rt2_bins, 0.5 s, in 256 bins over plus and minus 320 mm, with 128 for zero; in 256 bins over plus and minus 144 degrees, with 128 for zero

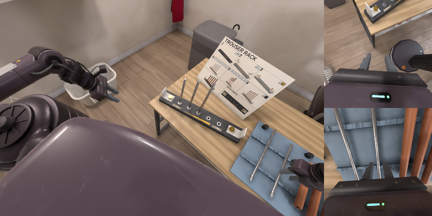R 410 -436 72, 0 0 -100, -21 -98 0, 28. L 301 414 191, 35 -36 -87, -71 -71 0, 41. Base. Head 31 60. Camera 110 34 697, 43 26 -87, 51 -86 0

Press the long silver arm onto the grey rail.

0 128 128 110 128 128 128 191 128 128 128 128 128 128 160 128 128 128 128 128
